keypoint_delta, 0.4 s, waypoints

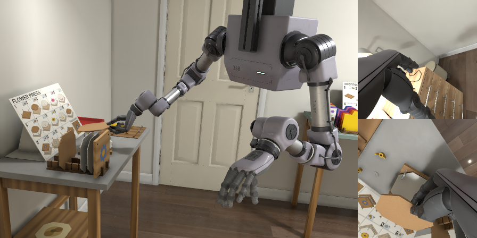R -300 486 1510, -98 17 -9, 18 98 -5, 0, tips 15 40 124, 21 54 126, 5 54 125, -12 42 56, -28 40 51. L 183 427 762, -9 96 -28, 84 22 49, 96, tips 15 12 123, 26 -105 124, 5 -106 125, -16 -106 122, -40 -102 103. Base. Camera 606, 2 28 96, 100 -6 0

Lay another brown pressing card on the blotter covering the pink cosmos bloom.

R507510505502503479504512482t503515495i499490496m500494498r500500500l500501500 L500500500499499499499499499 B500500500
